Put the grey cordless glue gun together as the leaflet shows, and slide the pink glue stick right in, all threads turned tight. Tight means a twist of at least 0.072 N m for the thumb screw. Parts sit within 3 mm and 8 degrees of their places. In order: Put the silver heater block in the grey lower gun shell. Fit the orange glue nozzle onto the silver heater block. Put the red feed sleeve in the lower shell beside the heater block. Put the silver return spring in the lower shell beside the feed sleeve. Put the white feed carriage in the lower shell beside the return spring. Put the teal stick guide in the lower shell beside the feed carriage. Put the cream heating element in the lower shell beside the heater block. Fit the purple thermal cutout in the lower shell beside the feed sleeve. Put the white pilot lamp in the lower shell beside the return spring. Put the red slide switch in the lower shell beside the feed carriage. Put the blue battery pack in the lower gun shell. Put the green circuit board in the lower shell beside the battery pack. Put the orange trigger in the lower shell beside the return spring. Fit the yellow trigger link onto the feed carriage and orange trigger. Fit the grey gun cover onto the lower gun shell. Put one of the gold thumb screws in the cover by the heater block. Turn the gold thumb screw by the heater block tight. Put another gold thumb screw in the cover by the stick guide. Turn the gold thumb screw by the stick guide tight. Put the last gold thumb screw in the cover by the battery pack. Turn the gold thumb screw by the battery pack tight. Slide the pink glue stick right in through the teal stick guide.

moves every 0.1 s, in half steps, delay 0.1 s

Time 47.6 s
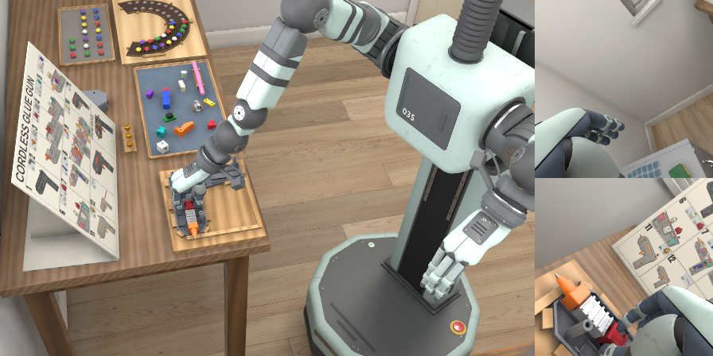C547 R470765475500600501403500476008t513525605i513554606m506537556r491535550e526659504 L580699389500600500580500560081t513510603i518411604m503411605r489410602e663661406

Rt501497500
Rt500499500i500501500m500499503r500499503
R500494504i500499500m500500505r500499504
R500486504t499501500m500500505r500499504
R500472506
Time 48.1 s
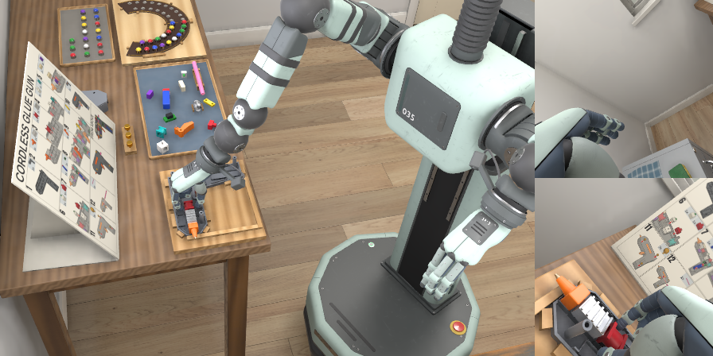C547 R470765475500600501403500476013t513521605i513558606m506536559r491534553e526659505 L579699389500600500580500560081t513510603i518411604m503411605r489410602e663661406

R500458510m499500502r500500502
R500458532t500498500i500502500
R500472562t500497500
R499486588
R499496602
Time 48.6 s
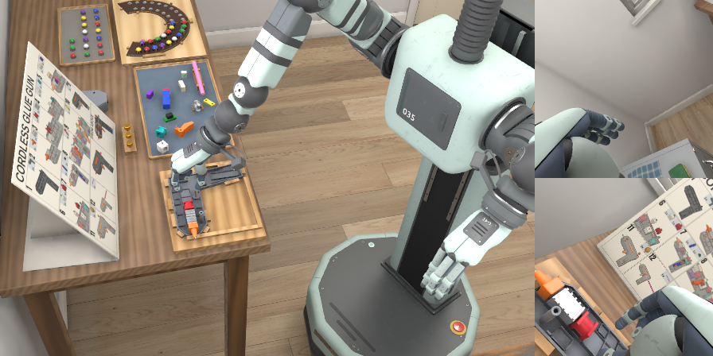C547 R470757484500600501403500476015t513520605i513559606m505536562r491534556e528652511 L580699389500600500580500560081t513510603i518411604m503411605r489410602e663661406

R497498608
R499498612
R499498612500498500500
R499498610
R499498612
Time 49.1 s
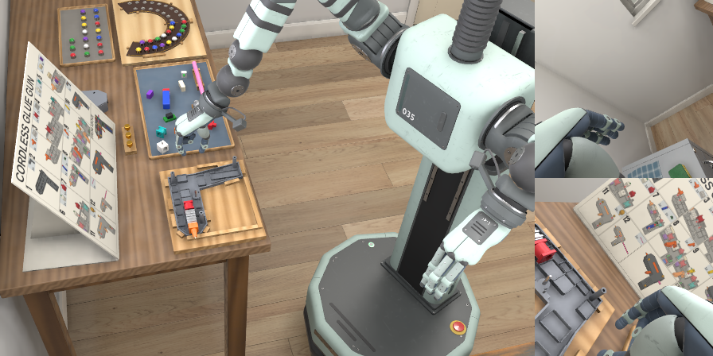C547 R470756512500600500403501475016t512519605i513559606m505536562r491534556e523646529 L579698389500600500580500560081t513510603i518411604m503411605r489410602e663661406

R499500610
R499500610
R499498610
R501498610e507502576
R501498610e504504546
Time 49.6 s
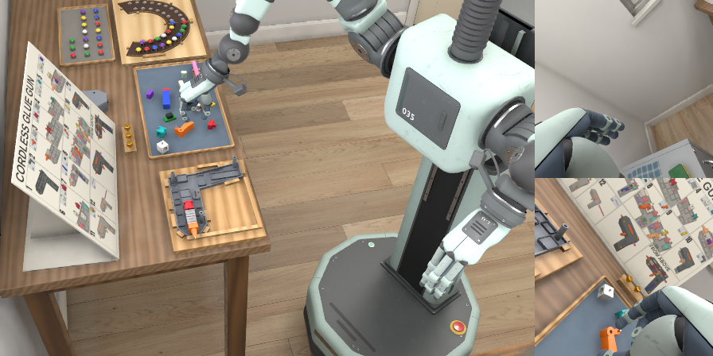C547 R470757539501600500403501475016t513519605i513559606m505536562r491534556e522645552 L579698390500600500580500560081t513510603i518411604m503411605r489410602e663661406

R501500606502498498500e496508520
R501500600e488512510
R501502580e486514508
R500500554e492510510
R502500528e496506508
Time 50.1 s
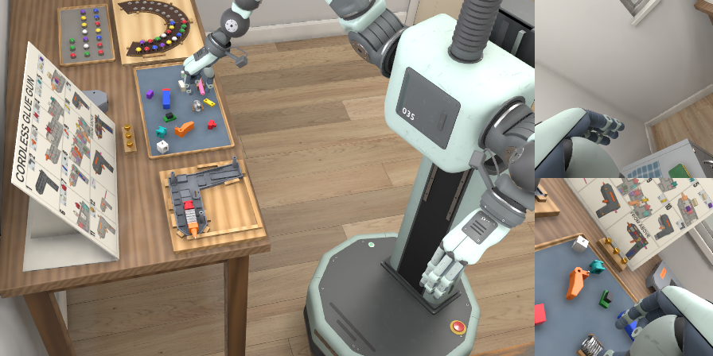C547 R470757564502600500403502474016t513519605i513559606m505536562r491534556e521647560 L579698390500600500580500560081t513510603i518411604m503411605r489410602e663661406

hold
R502498500
hold
hold
hold
hold
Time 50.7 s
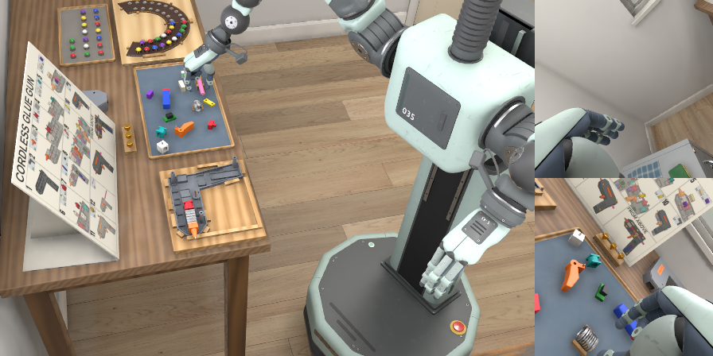C547 R470757566502600501403502474016t513519605i513559606m505536562r491534556e520648561 L579698390500600500580500560081t513510603i518411604m503411605r489410602e663661405

R504498498
hold
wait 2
R498504498
R496512494
R494526492
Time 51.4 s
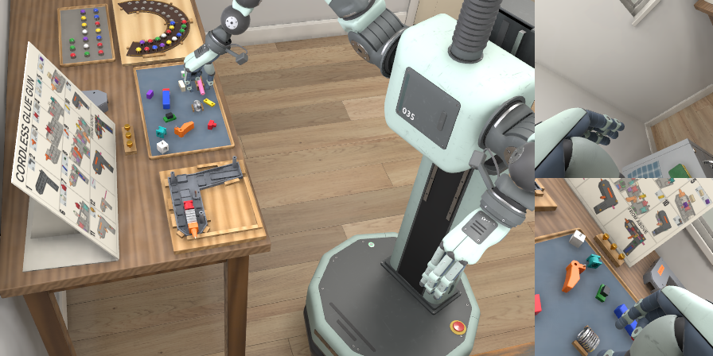C547 R470757565502600501403502474016t513519605i513559606m505536562r491534556e520648560 L579698390500600500580500560081t513510603i518411604m503411605r489410602e663661405

R494540494498500502500
R496548498
R500546500
R502532500
R502518500
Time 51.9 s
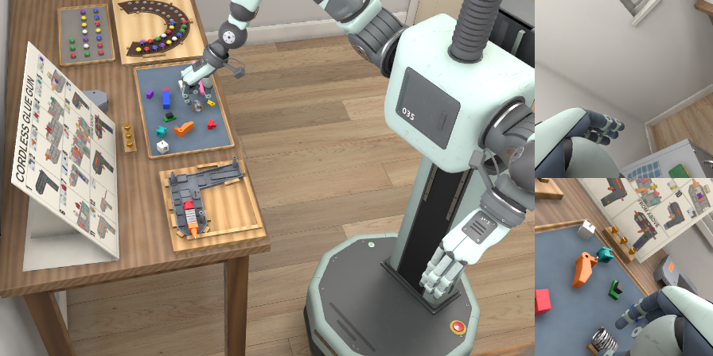C547 R468767564501600500403501474016t513519605i513559606m505536562r491534556e514655563 L579698390500600500580500560081t513510603i518411604m503411605r489410602e663661405

hold
hold
hold
Rt500505500i500494500
Rt500507500i500493500
Ri500493500
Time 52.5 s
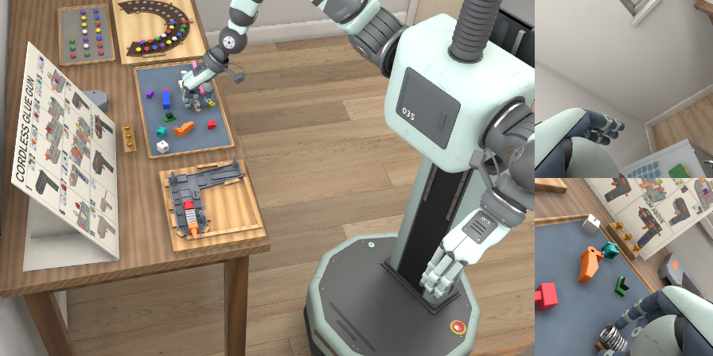C547 R468770564501600500403501474015t513520605i513558606m505536562r491534556e513657564 L579698390500600500580500560081t513510603i518411604m503411605r489410602e663661405

Rt500501500i500496499
R504500502t501507498i501490497r500500499
Rt501510497i502488496m500500498r500500497
Rt501512497i502488497m500500497
Ri502487496
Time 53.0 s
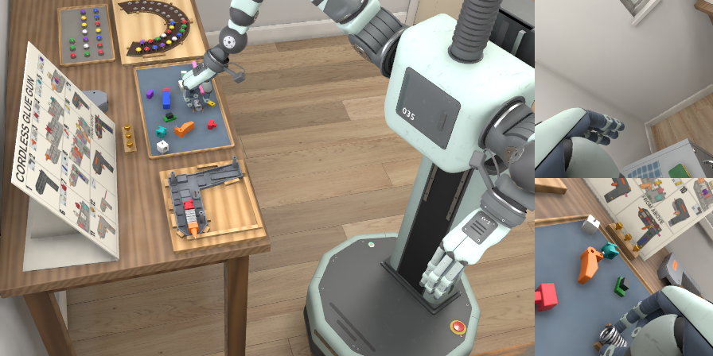C547 R468769564501600500403501474007t513525605i513553606m505536562r491534554e513657564 L579698390500600500580500560081t513510603i518411604m503411605r489410602e663661405

Rt501512497i502486496m500500497r500500498
Rt501513496i502485495r500500498
hold
R502496500m500500497r500500498
R502490500
R502472502r500501498
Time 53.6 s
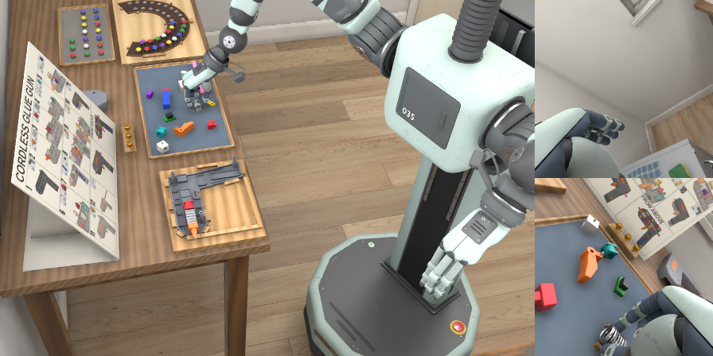C547 R468769564501600500403501474007t513525604i513552606m505537557r491534551e513657564 L579698390500600500580500560081t513510603i518411604m503411605r489410602e663661405

R502448500m500500498r500501498
R502440490
R502448474
R502466450i502486495m500501499r500501499
R501484420
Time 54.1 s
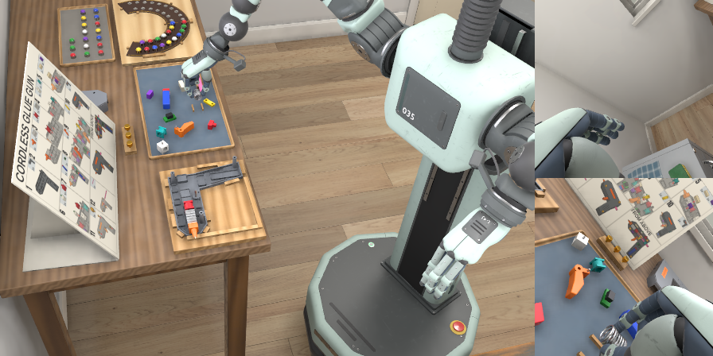C547 R468758562501600500403501474007t512525604i514552606m505537554r491535548e519649559 L579698390500600500580500560081t513510603i518411604m503411605r489410602e663661406

R501496402
R501500394
R503500392
R505500392
R503500394500502500500
